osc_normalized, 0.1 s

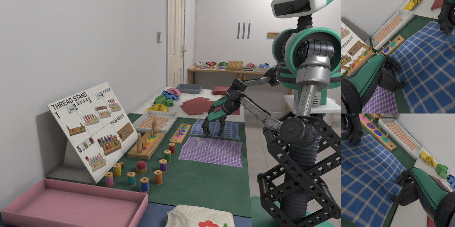R 388 -151 15, 0 4 -100, 99 14 0, 39, tips 15 19 124, 21 73 125, 4 74 125, -13 74 122, -28 76 109. L 395 56 15, 0 -5 -100, -99 14 -1, 39, tips 15 -20 125, 21 -74 125, 4 -74 125, -12 -74 121, -27 -76 109. Base. Camera 331 1307 496, 21 -93 -30, -97 -22 1

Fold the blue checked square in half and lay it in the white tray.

[0.000, 0.000, 0.000, 0.000, 0.000, 0.000, 0.58, 0.000, 0.039, -0.007, 0.000, -0.022, -0.001, 0.000, -0.013, 0.000, 0.000, 0.000, 0.000, 0.000, 0.000, 0.000, 0.000, 0.000, 0.000, 0.000, 0.000, 0.000, 0.58, 0.000, -0.038, -0.006, 0.000, 0.017, -0.001, 0.001, 0.013, 0.000, 0.000, 0.000, 0.000, 0.000, 0.000, 0.000, 0.000, 0.000, 0.000]
